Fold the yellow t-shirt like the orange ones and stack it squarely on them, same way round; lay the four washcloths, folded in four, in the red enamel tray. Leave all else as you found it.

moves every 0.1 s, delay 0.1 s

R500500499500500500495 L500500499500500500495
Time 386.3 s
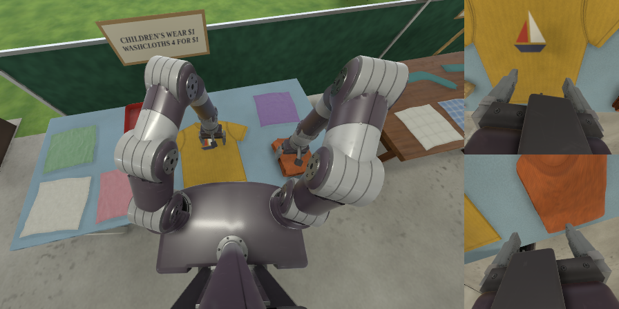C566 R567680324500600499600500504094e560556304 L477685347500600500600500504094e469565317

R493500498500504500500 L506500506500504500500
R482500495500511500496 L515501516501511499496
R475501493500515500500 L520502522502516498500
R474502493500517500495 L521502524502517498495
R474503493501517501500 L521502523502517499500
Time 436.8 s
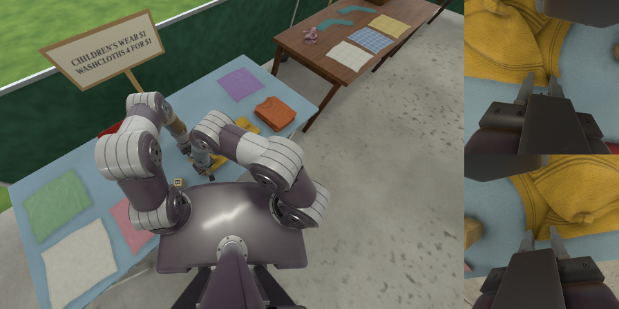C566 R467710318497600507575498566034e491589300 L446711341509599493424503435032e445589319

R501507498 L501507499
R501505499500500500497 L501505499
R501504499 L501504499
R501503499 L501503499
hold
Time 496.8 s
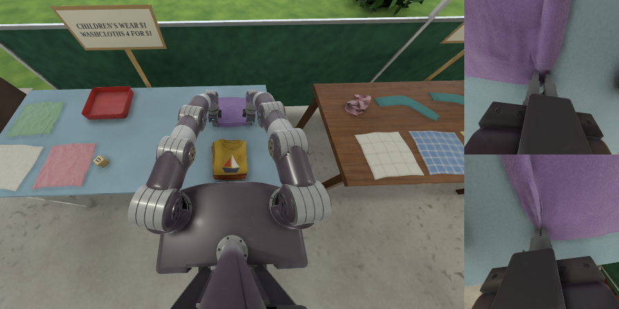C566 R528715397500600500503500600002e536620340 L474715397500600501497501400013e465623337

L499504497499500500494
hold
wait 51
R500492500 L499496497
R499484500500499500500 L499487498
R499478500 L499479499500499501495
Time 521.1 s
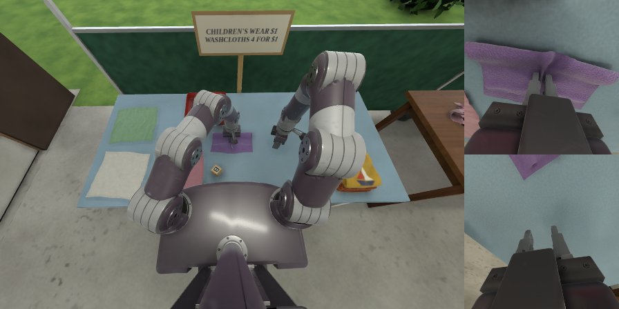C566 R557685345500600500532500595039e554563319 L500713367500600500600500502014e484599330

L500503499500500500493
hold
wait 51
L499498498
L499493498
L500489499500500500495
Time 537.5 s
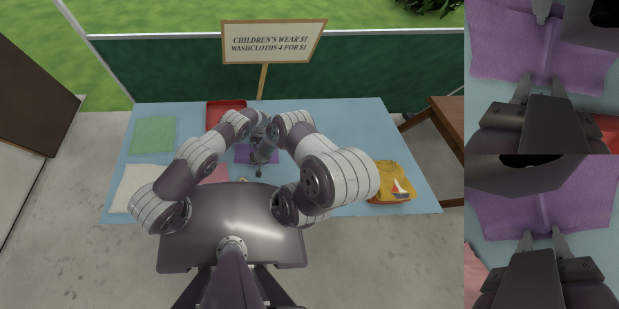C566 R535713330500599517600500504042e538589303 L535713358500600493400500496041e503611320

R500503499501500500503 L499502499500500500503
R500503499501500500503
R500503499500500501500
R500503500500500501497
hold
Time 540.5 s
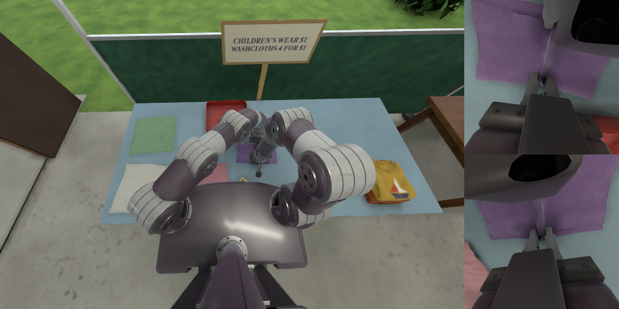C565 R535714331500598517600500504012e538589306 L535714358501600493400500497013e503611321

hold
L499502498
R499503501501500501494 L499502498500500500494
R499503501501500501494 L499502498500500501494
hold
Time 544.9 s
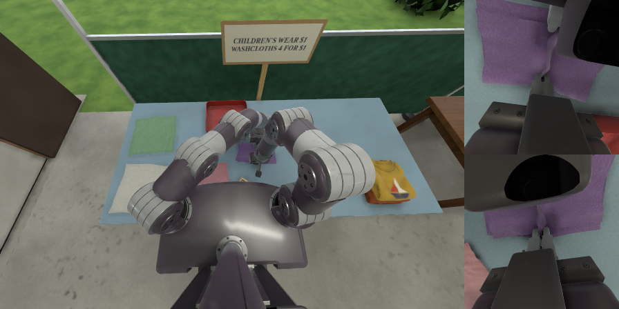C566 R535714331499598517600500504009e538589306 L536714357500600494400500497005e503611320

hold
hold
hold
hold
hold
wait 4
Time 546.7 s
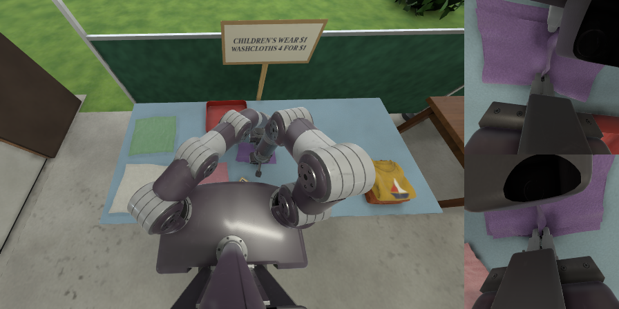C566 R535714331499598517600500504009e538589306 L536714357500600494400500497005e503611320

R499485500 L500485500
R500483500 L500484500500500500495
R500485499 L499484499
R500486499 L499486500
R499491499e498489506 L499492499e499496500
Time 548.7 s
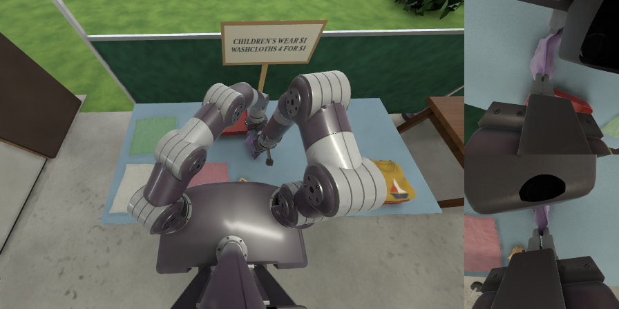C566 R535683334497598518594497533009e540561302 L529683359505600495406503467003e496584318

R496483512501483497500 L479482506501482497500
R495485513501483498500 L478485506501482497500
R494487515502482498500 L477487507501482498500
R493489516502482497500 L478489508501483498500
R492491518503483497500 L478491509502483498500
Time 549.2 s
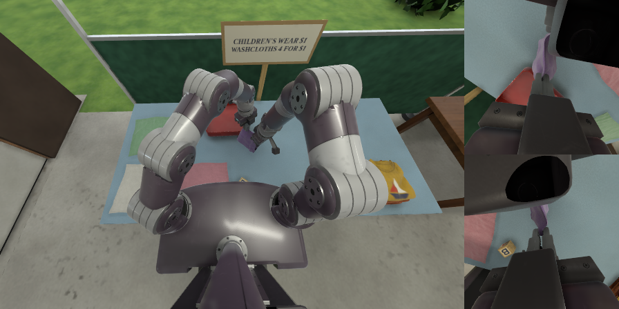C566 R532675342495598519578492562009e541557300 L517674363511599500422508438003e487573317

R490493521504483497500 L477493511504483498500
R488494524505483497500 L476493513505483498500
R486494527506483497500 L475494515505483498500
R484494530506484498500 L474495516505483497500
R482495532505483498500 L474495518506483497500
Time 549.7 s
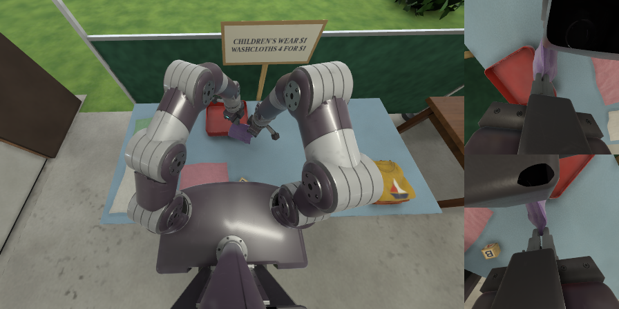C566 R526671355493597525554483582009e539557302 L505671370514598511446517418003e478567317

R481496533505483497500 L475495519506483498500
R482496535506483497500 L476496520505483498500
R483497535506483498500 L477497521505483498500
R484497535506484498500 L479498522506483498500
R485498534507486498500 L483499523507485498500
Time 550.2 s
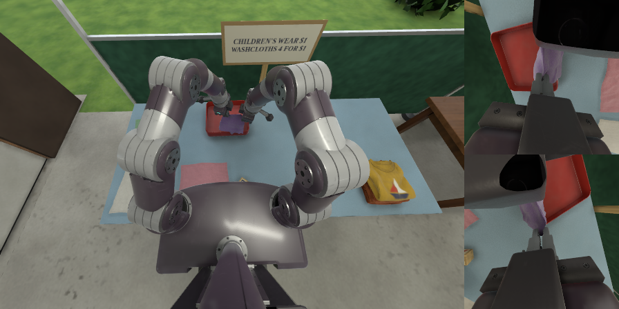C566 R517669373489595531525473593009e535562310 L492669381513596525475527407003e471566318

R487499534508488498500 L485500523508487498500
R489501534509491499500 L487501524509491499500
R489502534511493500500 L487502526510493499500
R490503534512494500500 L488503528511493500500
R490504535511494500500 L489504528511493500500
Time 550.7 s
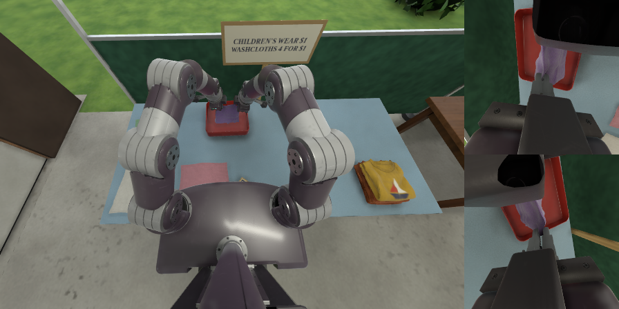C566 R510670392485589542506458591009e532570317 L484669394509591541494542409003e468569321

R491505536511494500500 L490504530511494500500
R492507536511495500500 L491505532511494500500
R493507536512495500500 L492507533512494500500
R493507534511495500500 L494506532511494500500
R496504521507497500500 L496503520507496500500
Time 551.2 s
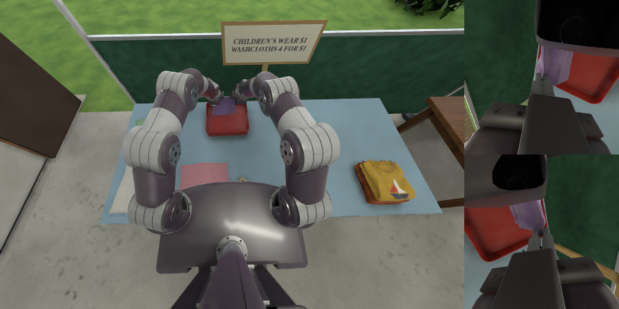C566 R506673411480580557496442581008e531583324 L479673411504581558503558419003e467579325

R499501507
hold
R500499499501500501500 L500499498501500500500
hold
hold
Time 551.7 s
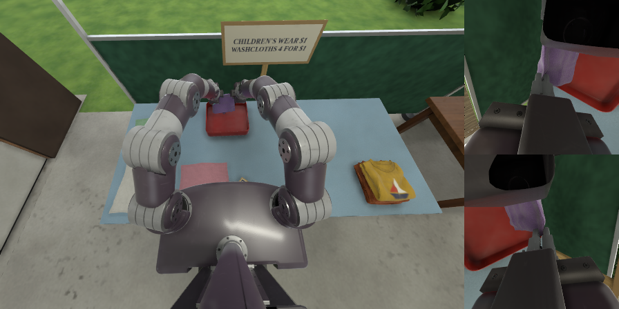C566 R505674415478577559494438578008e531589326 L479673414503578562505562422003e467585325

hold
L500500499
hold
hold
hold
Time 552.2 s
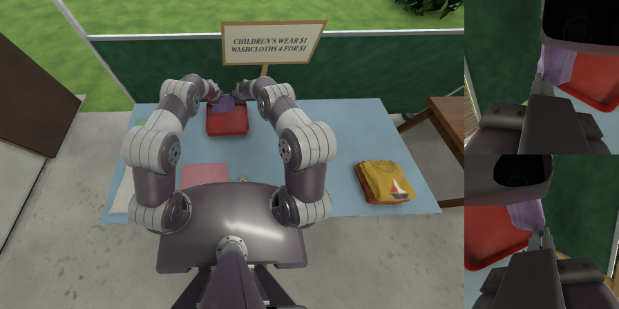C566 R505674415478577560495438578008e531589326 L479673414503578562505562421003e467585325

hold
hold
hold
hold
hold
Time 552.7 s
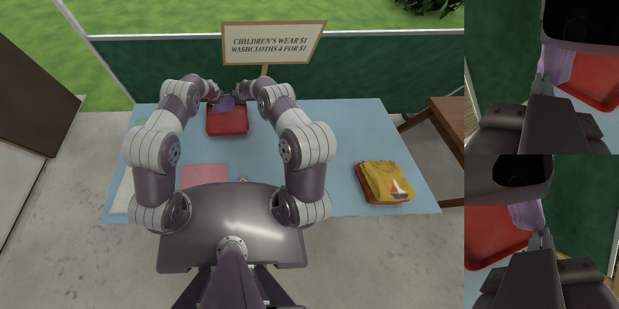C566 R505674415478577560495438578008e531589326 L479673414503579562505562421003e467585325

hold
hold
hold
hold
hold
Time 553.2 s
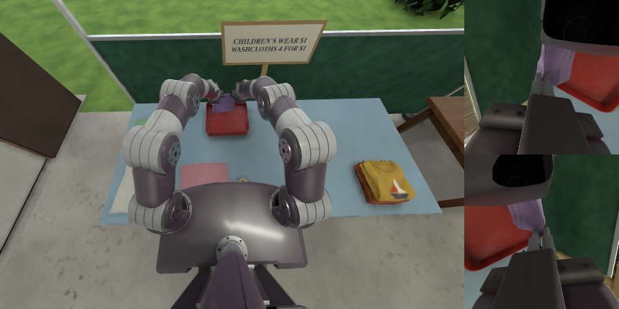C566 R505674415478577560495438578008e531589326 L479673414503579562505562421003e467585325

hold
R501497495500500505500 L502490495500500503500
R502494491499500510500 L504481491500500506500
R503491489500500513500 L506476489500500507500
R502492489500500513500 L506478489500499507500
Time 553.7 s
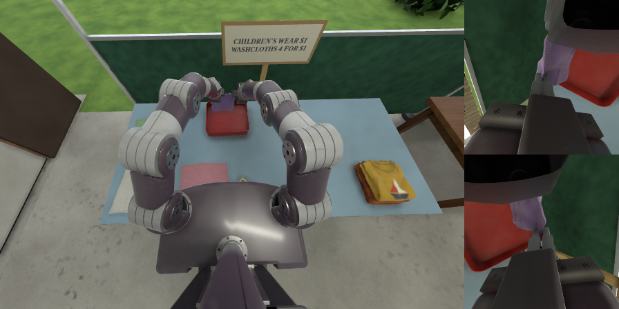C566 R505673413471575559501438579008e534592322 L480668412498579562502562421003e468583322

R501493491500500513500 L505480491500499507500
R500494492499499513500 L504481492500500507500
R500495492499499513500e510508492 L505482492500500508500
R499496493500500513500e509505495 L505483492500500508500
R499497493500500513500e507505496 L505484493500500508500
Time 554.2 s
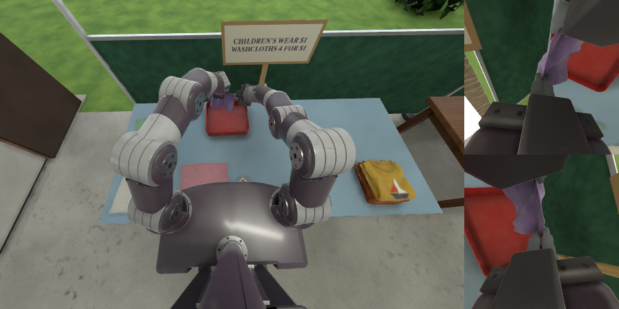C566 R506669409454567559515441579008e540597315 L483657408488578562494561421003e472577317

R497496494500499513500e507504498 L504484494500500509500
R496497494500499513500e506504499 L504485494500499509500
R495497494499500512500e504504500 L505485495500500509500
R494498494499500512500e503505501 L505487496500500509500
R494499495500500512500e503505502 L504488496500500508500
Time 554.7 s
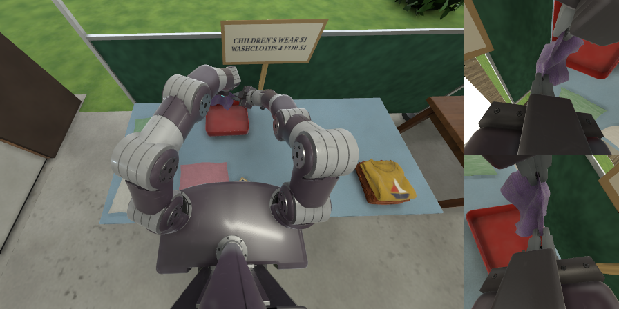C566 R503667406440555558528447580008e543599314 L485649405475575561484559421003e476574313

R496500497500500508500e502504502 L502493497500500505500
Re501502501 L501497499500500502500
hold
hold
hold
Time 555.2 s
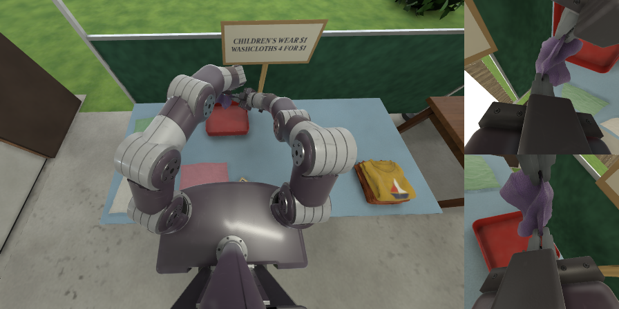C566 R502667405435549558533450580008e544601314 L486647405470574561480557421003e478574313

hold
L500499498
hold
hold
L499499499
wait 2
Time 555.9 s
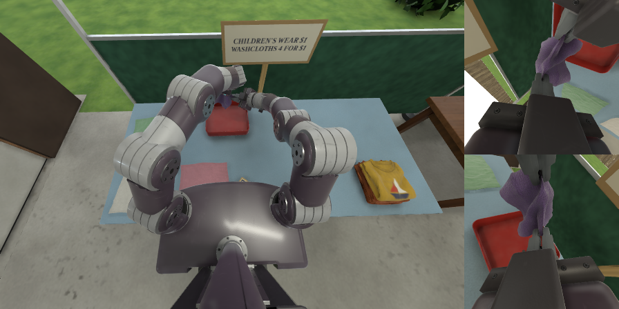C566 R502667405435549558533450580008e544601314 L486647405470574561480557421003e478573313

hold
hold
hold
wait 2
R506493497497501494500 L502498497498500498500
R513486494494502489500 L504497494496500496500
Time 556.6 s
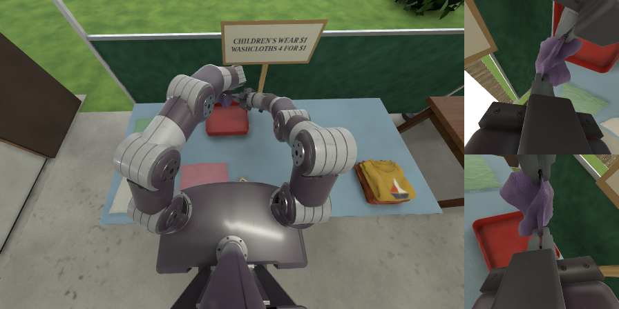C566 R502667405435549558533450580008e544601314 L486647405470574561480557421003e478573313

R517482492493502487500 L506497492495500496500
R518482491493502486500 L509498491495500495500
R519483490493503486500 L511499492494501495500
R519483489493503486500 L512499491494501495500
R520484488493502486500 L513499489494500495500
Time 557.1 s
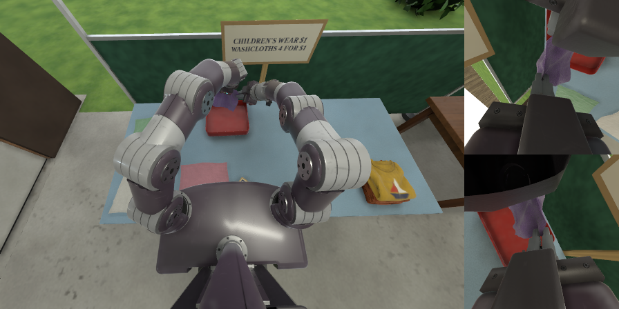C566 R511659402450568553525453584008e544583312 L490646402477581554484552416003e478570313

R521485487493502486500 L514499489495500495500
R522485486493502486500 L515500489495501495500
R522486485493503486500 L516500488495501495500
R524486485493503488500 L518500487494502495500
R525487484493504491500 L520500486493504494500
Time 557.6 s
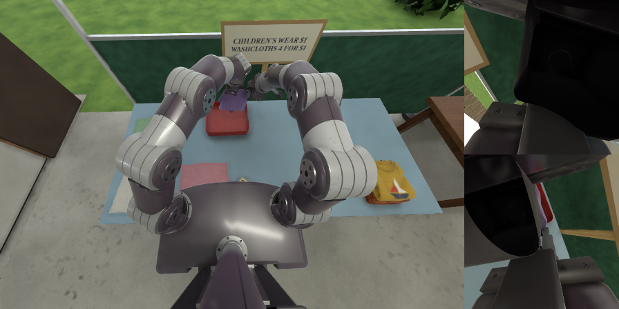C566 R522651395471584546518458589008e543567309 L498646396485588546488544411003e479568312

R527488481492504493500 L523500485492505493500
R528487478492504494500 L525501483492506493500
R529488476493505494500 L528501481492506493500
R530489476493505495500 L530502480492506492500
R530490476493505495500 L531502481493506492500
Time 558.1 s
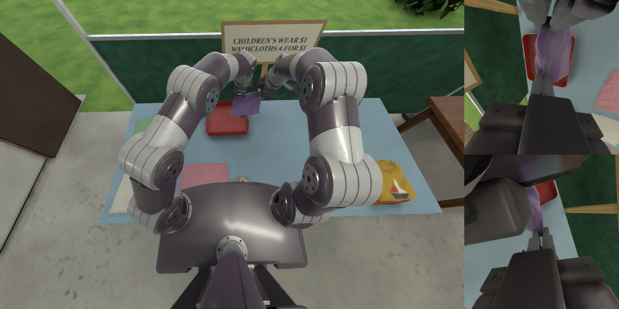C566 R536645385485592536519467592009e546558304 L510646388499594534484534407003e481567311

R529491477493505495500 L531503482493507493500
R528493478494506497500 L531505483493507494500
R526495480494507499500 L530507484494507495500
R525496482495509500500 L530511486495507495500
R522497484496509501500 L528515488495507496500
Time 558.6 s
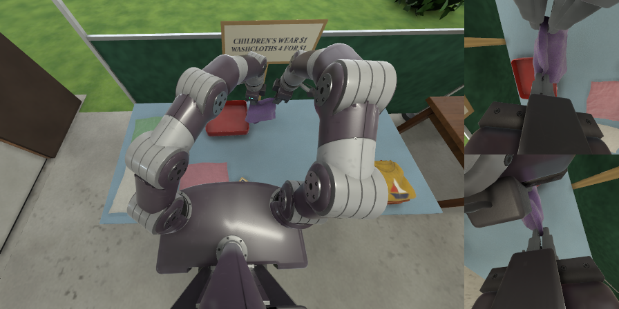C566 R551641374493596527527476593009e550553297 L527648379513597522477524406003e486569312

R513498490 L518510493
R505499496499502500500 L506504497
L499502499500501500500
L498501499
hold
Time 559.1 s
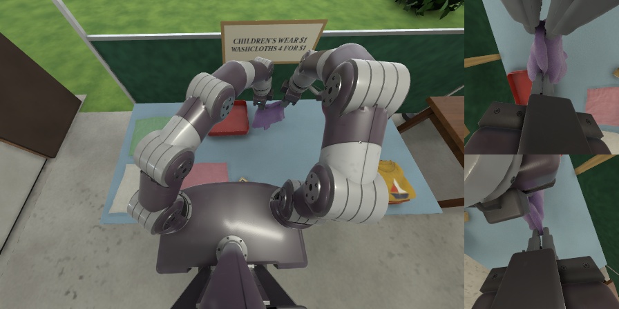C566 R557640370495597524535479591009e552551295 L535652376518597517471521407003e489572313

hold
hold
hold
hold
hold
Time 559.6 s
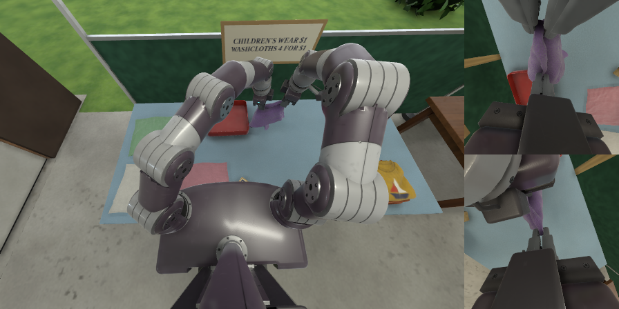C566 R557640370495597524535479591009e552551295 L535652376518597516471521407003e489572313

hold
hold
hold
hold
hold
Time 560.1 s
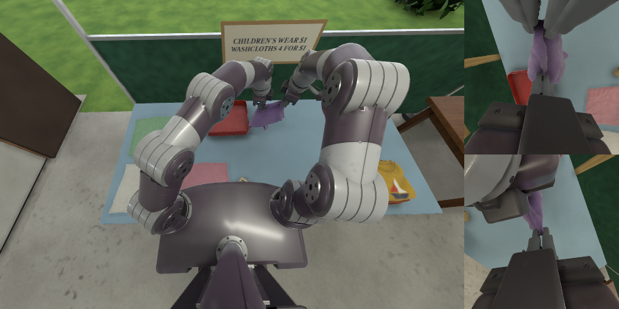C566 R557640370495597524535479591009e552551295 L535652376518597516471521407003e489572313

hold
hold
hold
hold
hold
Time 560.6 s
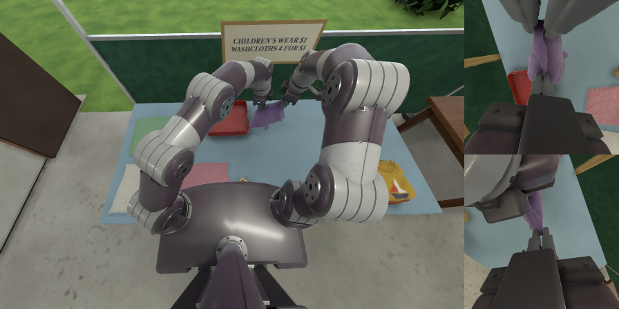C566 R557640370495597524535479591009e552551295 L535652376518597516471521407003e489572313

hold
hold
hold
hold
hold
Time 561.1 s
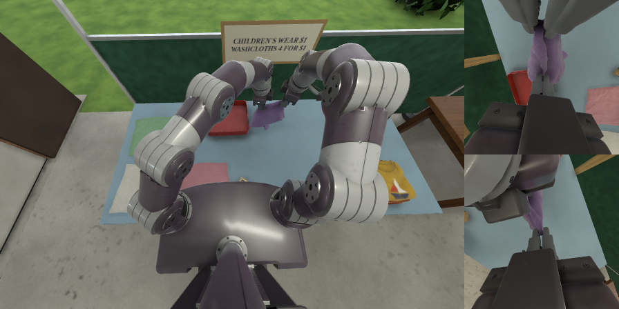C566 R557640370495597524535479591009e552551295 L535652376518597516471521407003e489572313

hold
hold
hold
L499501499500500500511
R500499499500501500500 L498501499
R501499498500503500500 L498500499500500500518
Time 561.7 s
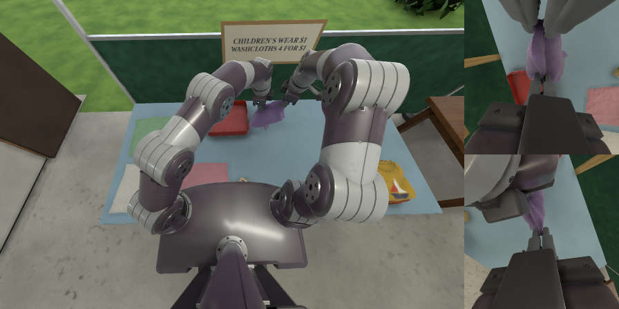C566 R557640370495597524535479591009e552551295 L535652376518597516471521407014e489572313

R501499498500503500500 L498499499
R502499498500503500500 L497499498500500500513
R502499499500503499500 L496499498
R503499498500504500500 L496500498
R504499498500508501500 L493501497500498501500
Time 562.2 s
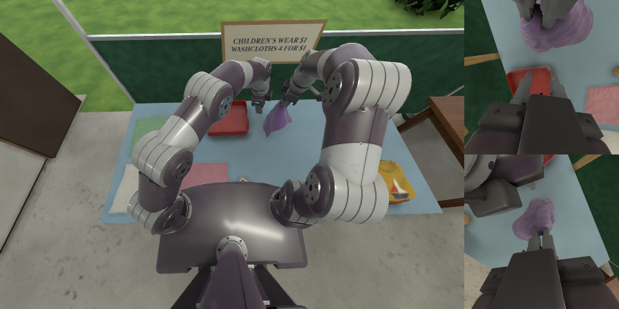C566 R558639369497597524540479589009e552551295 L534652376518597516471521407040e488571312

R505499497500513502500 L490501495499496502500
R507498497499516502500 L485502494498495503500
R508497496499516502500 L481503492498495503500
R510498496499516502500 L478504491498495502500
R510498495499515502500 L476505489498495502500
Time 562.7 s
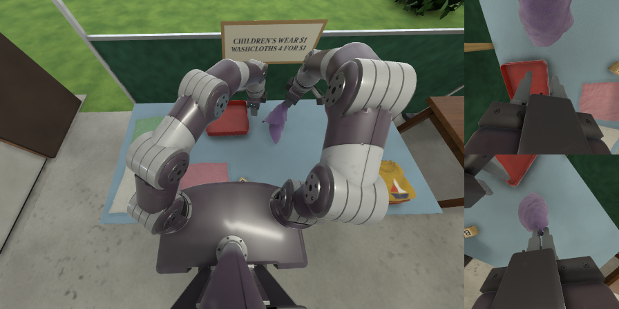C566 R562638368499597523562482577009e552550294 L527653373514598515477518404040e486569311

R510498496499515502500 L475506489498495502500
R509499496499516502500 L474506489498495503500
R508499496499516502500 L475506489498495503500
R507499497499515502500 L478507489498496502500
R506500497500514502500 L480508490497496502500
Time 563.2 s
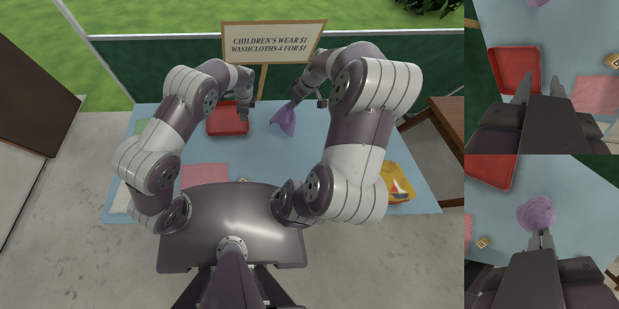C566 R567638367502598521582486556009e553550294 L514656367509599513485514402040e481565308

R505500498500514503500 L481509491497496502500
R505500498500514503500 L482510491497496502500
R504500498501514502500 L483512491496496502500
R503500498501514502500 L483513491496497503500
R503500498500513503500 L483514490497497503500
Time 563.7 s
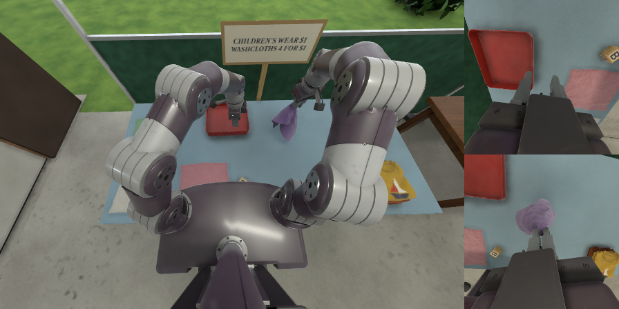C566 R570638366503598521594490532009e554550294 L504662363505600507492508401040e477564308

R504500498500513503500 L484515490497496502500
R503500498501514503500 L485516491497496502500
R502499499501514502500 L485517491497496502500
R501499499500512502500 L486517491497497502500
R500500499500507501500 L491511494498498501500
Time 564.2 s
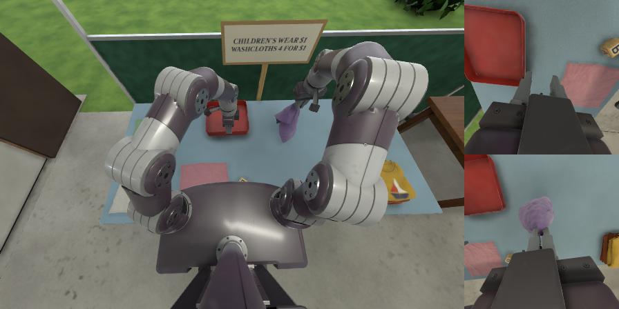C566 R572638365504598521600495508008e555550293 L496670358500600502499502400040e475566310

R500500499500503501500
R500500499
hold
hold
hold
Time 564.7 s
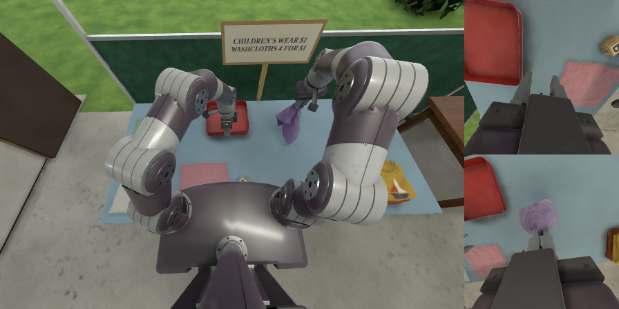C566 R572638365503598521600496503008e555550294 L495672357500600500500500400040e475567311

hold
L499501500
hold
hold
hold
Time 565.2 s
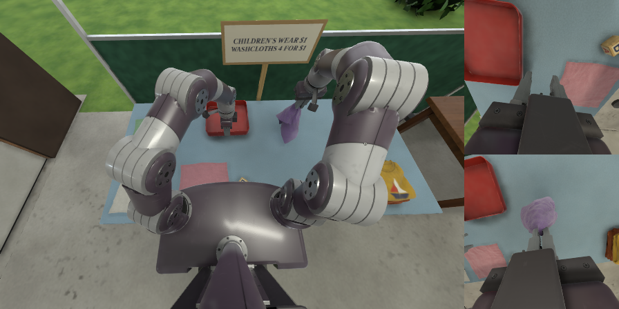C566 R572638365503598521600496503008e555550294 L494672358500600500500500400040e475567311

hold
hold
hold
hold
hold
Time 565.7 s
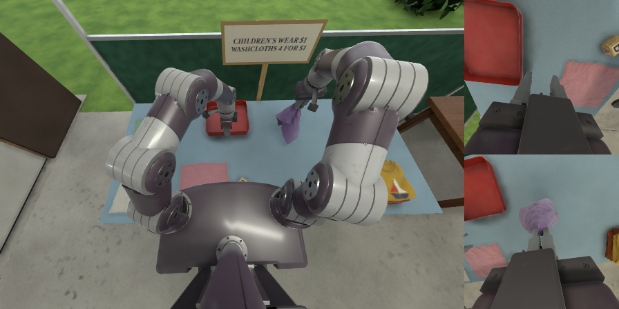C566 R572638365503598521600496503008e555550294 L494672358500600500500500400040e475567311

hold
hold
hold
hold
hold
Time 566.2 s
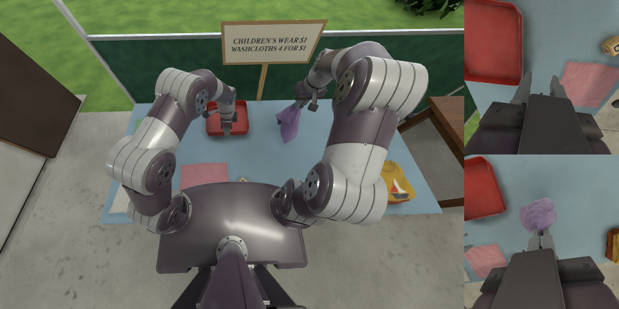C566 R572638365503598521600496503008e555550294 L494672358500600500500500400040e475567311

hold
hold
hold
hold
hold
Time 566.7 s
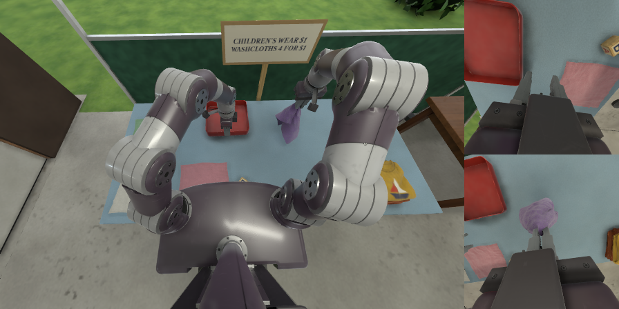C566 R572638365503598521600496503008e555550294 L494672358500600500500500400040e475567311

hold
hold
hold
hold
hold
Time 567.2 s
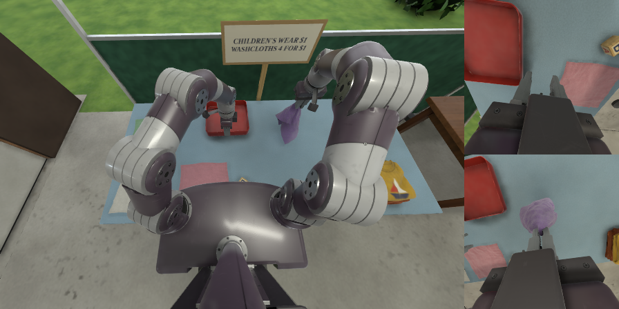C566 R572638365503598521600496503008e555550294 L494672358500600500500500400040e475567311

R500501479497500500500
R499503459494500500500
R499505452493500501500
R499507456492500501500
R499510463492500501500
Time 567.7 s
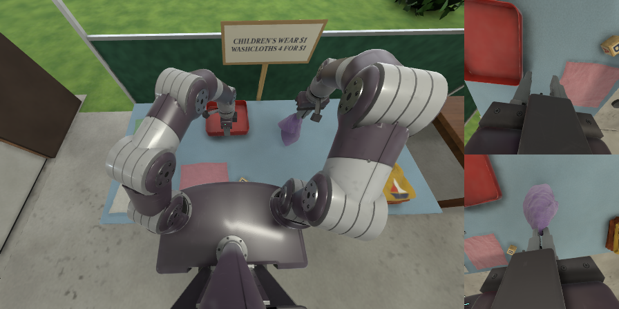C566 R572639350502599513600497503008e554547287 L494672358500600500500500400040e475567311

R498512468493500501500
R497515472494500501500
R497517476495500501500
R498517485496500501500
R498517494497500501500
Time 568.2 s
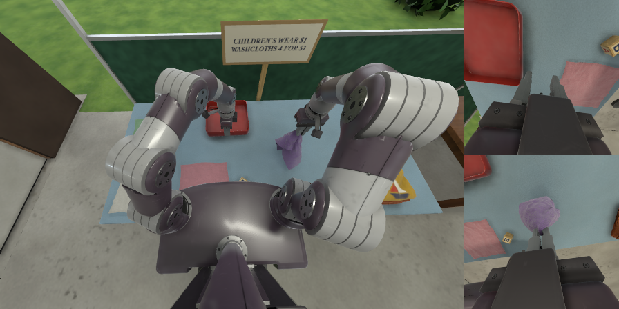C566 R571647335501600503600499503008e553547282 L494672358500600500500500400040e475567311

R499515506
R499513516499500500500
R499513522
R498514526
R498514526501500500500
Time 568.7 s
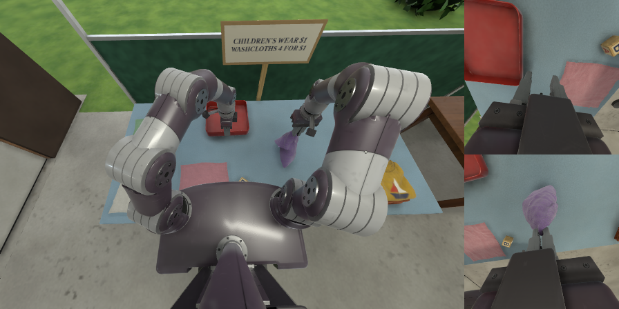C566 R570654342500600500600500503008e555551290 L494672358500600501500501400040e475567311

R499515525502500500500
R499518524503500500500
R499520524503500500500
R498521525503500499500
R499522525504500499500
